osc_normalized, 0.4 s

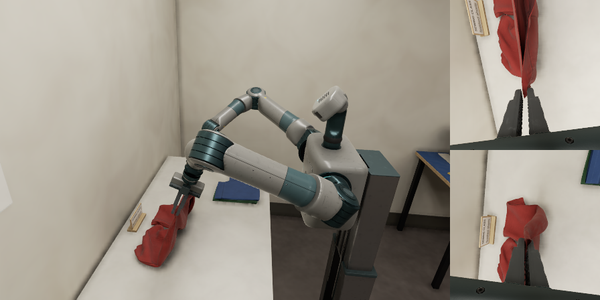R 638 -312 1095, 36 0 -93, -93 0 -36, 3. L 638 33 1095, 36 0 -93, -93 0 -36, 10. Base. Camera 347 1053 1869, 8 -90 -42, -99 -10 3

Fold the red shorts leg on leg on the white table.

[-0.331, 0.052, -0.296, -0.003, 0.057, -0.001, 0.98, -0.327, 0.054, -0.299, 0.000, 0.053, -0.001, 0.91, 0.000, 0.000, 0.000]
